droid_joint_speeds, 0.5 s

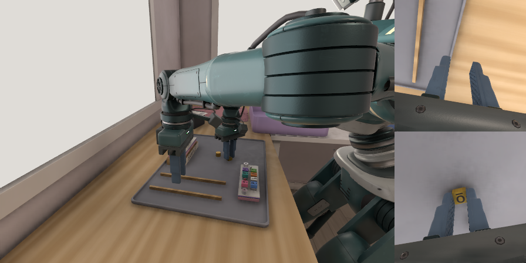R joints 83 43 -109 122 -107 73 -48, 344 -144 25, 0 0 -100, 76 65 0, 18. L joints 94 41 -100 98 -88 82 51, 474 177 122, 0 0 -100, 12 99 0, 28. Torso joints 345. Base. Camera 376 629 390, 11 -94 -33, -99 -12 0

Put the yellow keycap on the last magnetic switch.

[0.06, -0.06, 0.05, 0.04, 0.07, 0.06, -0.03, 1.00, 0.00, 0.00, 0.00, 0.00, 0.00, 0.00, 0.00, 0.75, 0.000, 0.000, 0.000, 0.000]
